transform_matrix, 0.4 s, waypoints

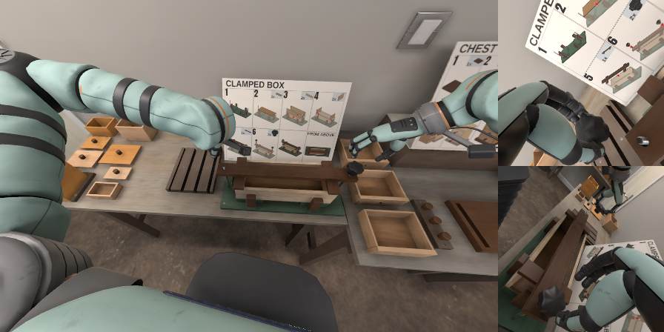R 445 -212 216, 2 3 -100, 4 100 4, 44, tips 13 11 104, 18 68 105, 3 68 105. L 419 186 192, -5 27 -96, -98 -18 0, 31, tips 13 -14 105, 18 -58 105, 4 -58 105. Base. Head 12 48. Camera 129 16 548, 56 14 -82, 21 -98 -2
right matrix: -0.999 0.041 0.023 0.445 0.041 0.999 0.034 -0.212 -0.022 0.035 -0.999 0.216; gripper: 0.044; thumb: 0.013 0.011 0.104; index: 0.018 0.068 0.105; middle: 0.003 0.068 0.105
left matrix: 0.175 -0.984 -0.045 0.419 -0.945 -0.180 0.273 0.186 -0.276 -0.005 -0.961 0.192; gripper: 0.031; thumb: 0.013 -0.014 0.105; index: 0.018 -0.058 0.105; middle: 0.004 -0.058 0.105
base: 0.000 0.000 0.000
head: 0.210 0.838

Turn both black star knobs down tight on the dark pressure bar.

right matrix: -0.999 -0.040 0.001 0.443 -0.040 0.999 0.001 -0.209 -0.001 0.001 -1.000 0.193; thumb: 0.013 0.012 0.104; middle: 0.004 0.069 0.105
left matrix: 0.180 -0.982 -0.057 0.394 -0.944 -0.189 0.271 0.158 -0.277 0.005 -0.961 0.186; gripper: 0.016; thumb: 0.014 -0.032 0.101; index: 0.017 -0.048 0.102; middle: 0.004 -0.050 0.102
